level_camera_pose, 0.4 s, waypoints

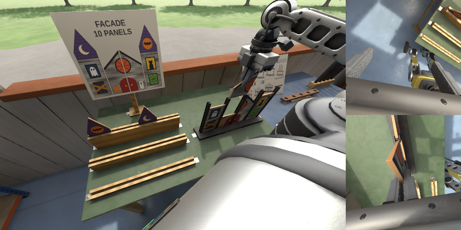R 281 250 407, 0 100 0, 31 0 -95, 5. L -481 -10 11, 0 100 0, 80 0 60, 110. Base. Head -37 47. Camera 549, 0 73 68, 100 0 0
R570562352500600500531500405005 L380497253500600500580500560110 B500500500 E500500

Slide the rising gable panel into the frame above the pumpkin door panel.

R570580352500600500531500405000
